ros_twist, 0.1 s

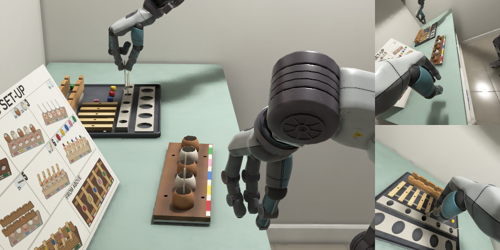R 707 -485 144, 7 -2 -100, 96 -26 7, 0, tips 21 47 153, 25 68 155, 9 55 91. L 638 349 141, 0 0 -100, -15 99 0, 20, tips 21 -38 153, 30 -78 155, 6 -78 154. Base. Camera 923 974 559, -25 -89 -38, -96 26 2

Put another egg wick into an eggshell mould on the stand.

right_twist: {linear: {x: -0.004, y: 0.021, z: 0.022}, angular: {x: 0.00, y: 0.00, z: 0.00}}
right_gripper: {position: 0.000}
right_thumb: {thumb_x: 0.000, thumb_y: 0.000, thumb_z: 0.000}
right_index: {index_x: 0.000, index_y: 0.000, index_z: 0.000}
right_middle: {middle_x: 0.000, middle_y: 0.000, middle_z: 0.000}
left_twist: {linear: {x: 0.000, y: 0.000, z: 0.000}, angular: {x: 0.00, y: 0.00, z: 0.00}}
left_gripper: {position: 0.020}
left_thumb: {thumb_x: 0.000, thumb_y: 0.000, thumb_z: 0.000}
left_index: {index_x: 0.000, index_y: 0.000, index_z: 0.000}
left_middle: {middle_x: 0.000, middle_y: 0.000, middle_z: 0.000}
cmd_vel: {linear: {x: 0.000, y: 0.000}, angular: {z: 0.00}}
